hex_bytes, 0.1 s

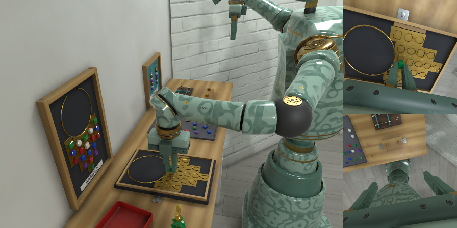R 260 257 1151, 0 100 0, 25 0 97, 110. L -20 515 593, 1 100 -1, 96 -1 -26, 11. Base. Camera 558, -2 49 87, 100 4 0

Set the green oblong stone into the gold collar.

80080080080080080000080D7F782C7FF8007F2FFF800800800
